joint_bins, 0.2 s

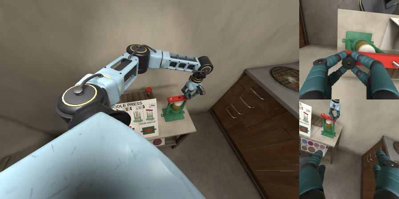R joints -1 59 29 110 -74 84 -154, 456 -336 453, 45 68 -58, 89 -33 31, 112, tips 19 -66 131, 19 66 131, -19 66 131, -19 -66 131. L joints 82 35 -93 76 -95 81 -164, 554 188 248, 0 1 -100, -89 45 0, 7, tips 18 11 131, 19 -12 131, -19 -11 131, -19 11 131. Torso joints 867. Base. Head 49 54. Camera 102 53 757, 38 44 -81, 75 -66 0

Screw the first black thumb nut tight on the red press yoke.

128 128 128 128 128 128 128 255 128 128 128 128 128 128 128 128 128 128 128 128 128 128 128 128 128 128 128 44 128 134 128 128 122 128 128 122 128 128 134 128 128 128 128 128 128 128
